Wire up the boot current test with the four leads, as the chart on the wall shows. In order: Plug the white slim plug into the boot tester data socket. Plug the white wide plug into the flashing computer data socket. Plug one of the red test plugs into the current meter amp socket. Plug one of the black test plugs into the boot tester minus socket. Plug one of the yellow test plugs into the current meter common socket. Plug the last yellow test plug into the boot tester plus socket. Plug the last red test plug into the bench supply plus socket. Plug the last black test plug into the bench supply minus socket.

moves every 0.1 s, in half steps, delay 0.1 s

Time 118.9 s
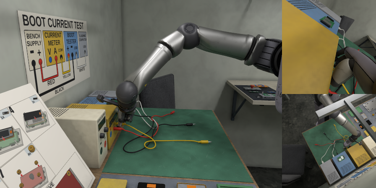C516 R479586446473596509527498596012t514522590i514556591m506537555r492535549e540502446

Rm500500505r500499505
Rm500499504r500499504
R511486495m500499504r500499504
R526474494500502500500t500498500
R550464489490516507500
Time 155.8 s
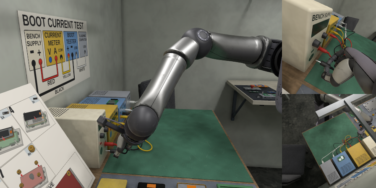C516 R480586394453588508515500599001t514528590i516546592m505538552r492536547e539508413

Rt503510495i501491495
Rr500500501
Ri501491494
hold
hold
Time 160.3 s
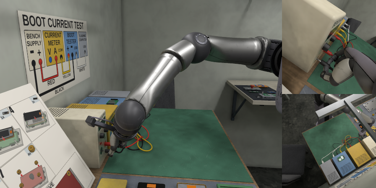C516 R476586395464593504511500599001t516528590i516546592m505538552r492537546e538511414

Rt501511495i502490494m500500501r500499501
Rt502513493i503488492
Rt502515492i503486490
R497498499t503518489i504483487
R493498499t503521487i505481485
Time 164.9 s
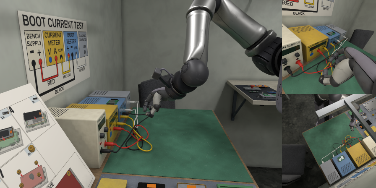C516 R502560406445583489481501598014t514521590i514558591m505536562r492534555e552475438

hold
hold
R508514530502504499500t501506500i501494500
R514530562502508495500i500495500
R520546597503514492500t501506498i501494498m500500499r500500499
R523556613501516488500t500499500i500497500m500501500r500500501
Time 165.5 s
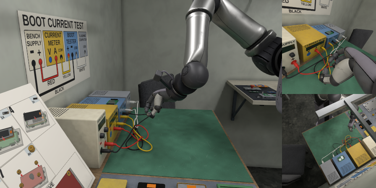C516 R504563413446584491484500599007t515525590i515554591m505536562r492534555e552476442

R524558610501516488500t500500501i500496501m500501500r500500501
R522556596502514490500t500501501i500497501m500500501
R516546570501512493500t500503500i500497500
R512538548t500504500r500500499
R507522523501504497500t500504500
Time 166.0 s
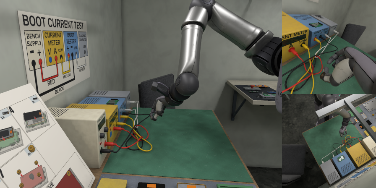C516 R508575434451587497494500600004t515527591i515549592m505537563r492534556e552480452

R504510509502502499500t501506497i502493497m500500499
R503502501t500502500i500499500
Rt501504498i501495498m500500499r500500499
Rt500499501i499503501m500500501r500500501
Ri499503501m500500501r500500501
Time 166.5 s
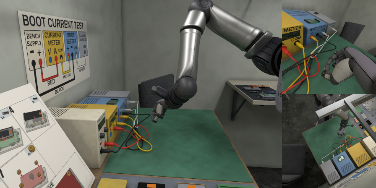C516 R508578437452588498496500600000t515533589i516545590m505537562r492534555e551481453

Rt499498501
R499502498
R487516502501500497500
R476536505501500493500
R467554509500500491500
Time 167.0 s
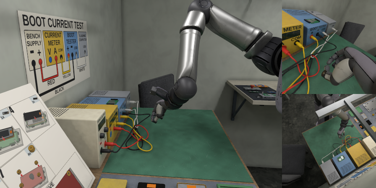C516 R508579438452588498496500600000t515531590i515548591m505537563r492534556e551482453

R467564509499500489500
R474558506500500491500
R482548504
R492536502501500497500
R496528500
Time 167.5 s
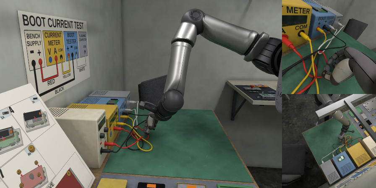C516 R501593440459591499497500600000t514531590i515548591m505537563r492534556e544493450

R493516499
R486506498
R474500497i500500501
R468500498
R464500499
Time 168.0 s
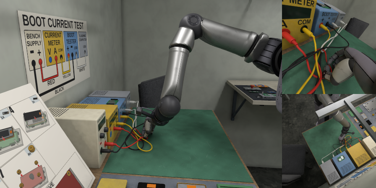C516 R499595440459591499497499600000t514531590i515548591m505537563r492534556e543495449

R467500500
R475500499
Ri499501502
R505494497
R521486497i499502502
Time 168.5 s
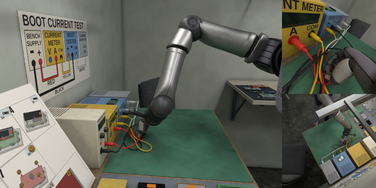C516 R494595440459591499497499600000t514531590i516547591m505537563r492534556e542496448

R538470495
R549450492i500501500
R557434488i500500499
R558428488i500499499
R549436487
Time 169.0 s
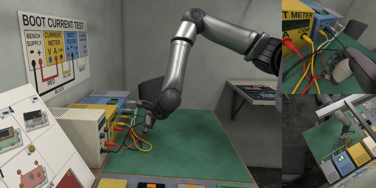C516 R501588439459591499497500600000t514531590i515549592m505537563r492534556e546489450

R538450491
R522470494
R509486496
hold
hold
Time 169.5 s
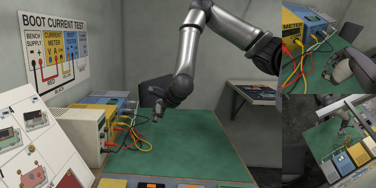C516 R509578437459591499496500600000t514531590i515548592m505537563r492534556e552481453

hold
R506464484498492505500t500496501i499504500
R512428465498484510500t500488501i499513500
R518398445498476514500t499481501i498520499e554442512
R524394435499474516500t498478505i498521505
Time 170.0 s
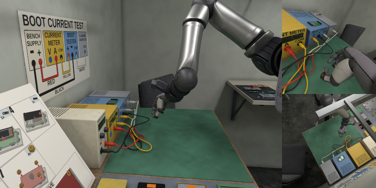C516 R509570434456590495491500600010t514524591i514556592m505537563r492534556e555477453

R520408439499476516500
R515432453499482512500
R509460472
R504482485i500501500
hold
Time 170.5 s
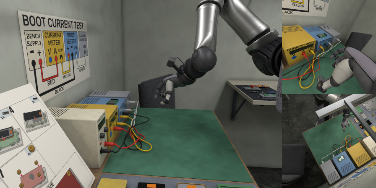C516 R513554423449585488477500597038t512505596i513574597m505537563r492534556e565468454

hold
R501498497
hold
hold
hold
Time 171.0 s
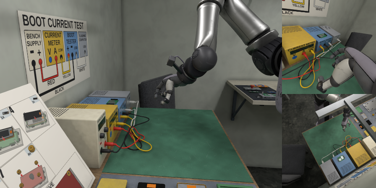C516 R513554423449585488477500597038t512505596i513574597m505537563r492534556e565467454

hold
hold
hold
hold
hold
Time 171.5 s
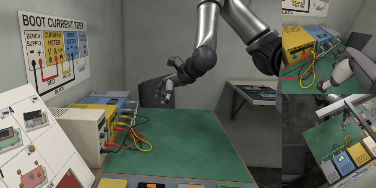C516 R513554423449585488477500597038t512505596i513574597m505537563r492534556e565467454

done
